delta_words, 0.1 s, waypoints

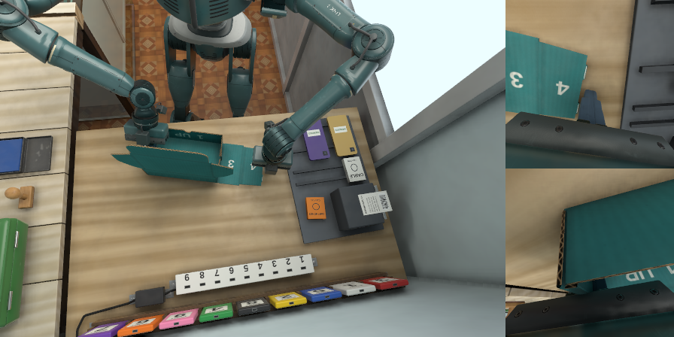R -242 815 290, -5 81 -58, 100 0 -10, 9. L 124 824 274, 3 100 -1, 99 -3 -10, 0. Base. Camera 836, 8 95 31, 100 -9 0

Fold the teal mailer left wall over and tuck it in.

R left 1 down 7 near 1 tipnear 2 close 9 L left 14 down 2 away 1 tipnear 1 open 1 B500500500
